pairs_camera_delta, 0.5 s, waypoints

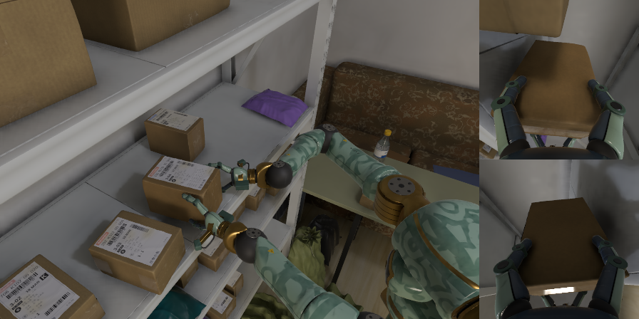R -77 47 794, -100 5 7, 8 78 62, 68, tips 0 -37 97, 0 42 96. L -113 111 718, -79 -33 52, -8 -78 -62, 69, tips 0 38 97, 0 -41 97. Camera 640, 0 -76 -65

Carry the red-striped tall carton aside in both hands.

R: position x=-14 y=+35 z=+3 rotation rx=+0.0 ry=-0.2 rz=-0.2 grip=-2 thumb thumb_x=+0 thumb_y=-2 thumb_z=+0 index index_x=+0 index_y=-4 index_z=+1 | L: position x=-11 y=+28 z=+12 rotation rx=-0.1 ry=+0.9 rz=+0.9 grip=-4 thumb thumb_x=+0 thumb_y=+1 thumb_z=+0 index index_x=+0 index_y=+4 index_z=+0
